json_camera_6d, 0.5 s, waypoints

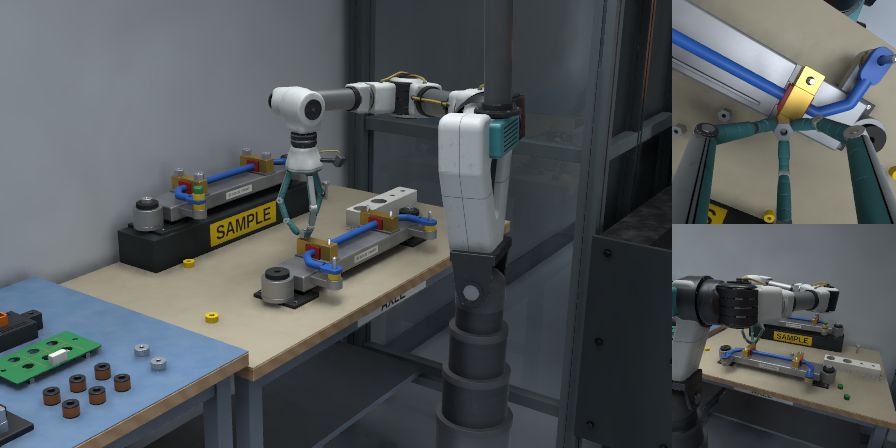R -72 15 2177, 0 95 32, -61 26 -75, 21, tips 0 -17 199, 14 9 200, -15 9 200. Base. Camera 1648, 0 -95 -32
{"arm": {"position": [-0.072, 0.015, 2.177], "rotation": [0.791, 0.196, -0.580, -0.612, 0.256, -0.749], "gripper": 0.021, "thumb": [0.000, -0.017, 0.199], "index": [0.014, 0.009, 0.200], "middle": [-0.015, 0.009, 0.200]}, "base": [0.000, 0.000, 0.000]}

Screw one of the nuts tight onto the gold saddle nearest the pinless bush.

{"arm": {"position": [-0.072, 0.016, 2.178], "rotation": [0.791, 0.195, -0.579, -0.612, 0.257, -0.748], "gripper": 0.038, "thumb": [0.000, -0.026, 0.199], "index": [0.022, 0.014, 0.200], "middle": [-0.022, 0.013, 0.200]}, "base": [0.000, 0.000, 0.000]}
